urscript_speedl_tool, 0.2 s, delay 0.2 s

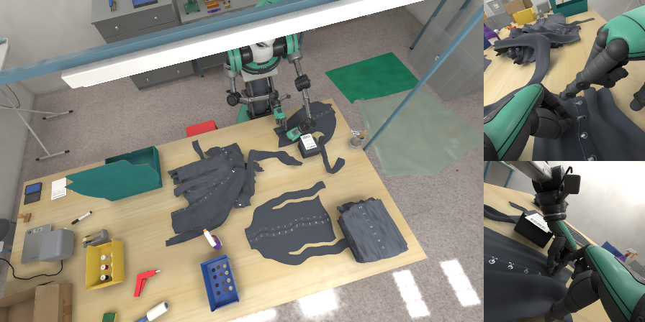R 195 1385 952, 14 91 -40, 22 -42 -88, 70, tips 15 -11 123, 15 104 124, 6 43 75, -10 40 66, -21 39 60. L 217 1432 889, -23 93 29, 83 3 56, 0, tips 15 -40 124, 17 -52 125, 6 -44 72, -10 -40 65, -21 -39 58. Base. Camera 1450, -7 90 44, 100 8 0

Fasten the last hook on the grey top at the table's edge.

speedl(in_tool([0.001, 0.012, 0.041, 0.25, 0.01, 0.01]), a=5) # right
rq_move(134) # right
set_thumb([0.001, 0.022, 0.002]) # right
set_index([0.000, -0.005, 0.003]) # right
set_middle([0.000, 0.000, 0.000]) # right
set_ring([0.000, 0.000, 0.000]) # right
set_little([0.000, 0.000, 0.000]) # right
speedl(in_tool([0.000, 0.000, 0.000, 0.00, 0.00, 0.00]), a=5) # left
rq_move(255) # left
set_thumb([0.000, 0.000, 0.000]) # left
set_index([0.000, 0.000, 0.000]) # left
set_middle([0.000, 0.000, 0.000]) # left
set_ring([0.000, 0.000, 0.000]) # left
set_little([0.000, 0.000, 0.000]) # left
set_base([0.000, 0.000, 0.00])
